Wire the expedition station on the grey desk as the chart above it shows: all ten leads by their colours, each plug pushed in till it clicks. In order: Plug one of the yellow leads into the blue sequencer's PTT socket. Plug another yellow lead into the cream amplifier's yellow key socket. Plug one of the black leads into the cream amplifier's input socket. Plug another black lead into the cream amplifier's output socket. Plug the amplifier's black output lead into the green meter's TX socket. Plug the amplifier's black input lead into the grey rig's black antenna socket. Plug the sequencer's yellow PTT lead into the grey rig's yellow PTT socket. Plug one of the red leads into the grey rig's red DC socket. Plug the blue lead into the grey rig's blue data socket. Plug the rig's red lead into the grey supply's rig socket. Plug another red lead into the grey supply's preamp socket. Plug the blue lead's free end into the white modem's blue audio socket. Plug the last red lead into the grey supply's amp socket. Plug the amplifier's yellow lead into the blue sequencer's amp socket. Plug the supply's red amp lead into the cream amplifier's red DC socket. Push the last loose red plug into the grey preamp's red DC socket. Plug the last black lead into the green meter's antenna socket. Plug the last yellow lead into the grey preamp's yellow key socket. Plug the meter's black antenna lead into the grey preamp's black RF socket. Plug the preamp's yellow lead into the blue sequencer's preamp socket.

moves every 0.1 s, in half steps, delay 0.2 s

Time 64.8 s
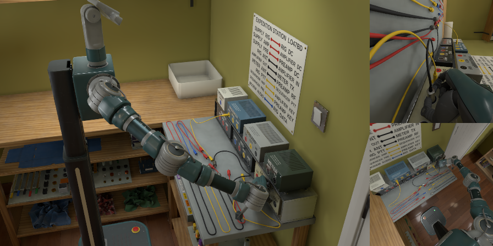C530 R580745530570564533464492593005t523532606i519559608m507545563r490543556l479541550e487680508

R510492507t499506497i501493497
R503494503t500499500i500500501
R499496503t500498500i500501500
R495496502t500497501i500502500
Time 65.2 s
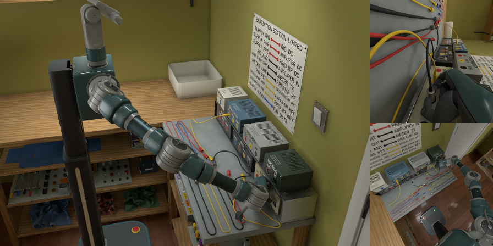C530 R580745530570563533464492593005t523532606i519559608m507545563r490543556l479541550e488677507

Rt500497500i500502499
R495494502t499494501i499507499m500500502r500499501l500499501
R491488500t496496500m500499506r500498504l500499504
R485480496499502503500t495499500i499504500l500498508
